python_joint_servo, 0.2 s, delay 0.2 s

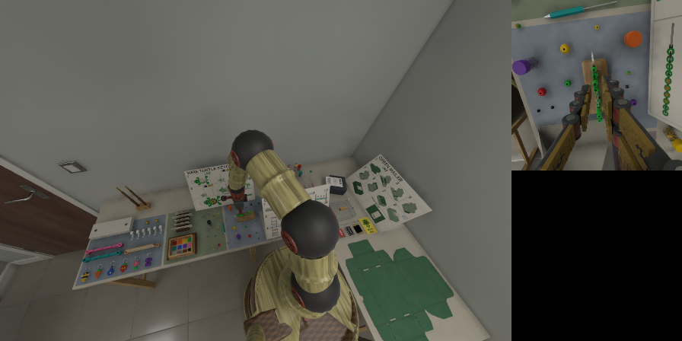R joints -12 25 47 91 1 17 112, 505 105 127, 0 0 -100, 98 -19 0, 16. Torso joints 426. Base. Camera 48 166 1110, 58 -20 -79, -33 -94 0
arm.servo_j([-0.216, 0.431, 0.829, 1.581, 0.012, 0.293, 1.962])
arm.gripper.move(0.016)
torso.move(0.426)
base.move(0.000, 0.000, 0.000)

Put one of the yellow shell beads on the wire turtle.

arm.servo_j([-0.341, 0.579, 0.802, 1.442, 0.017, 0.310, 2.023])
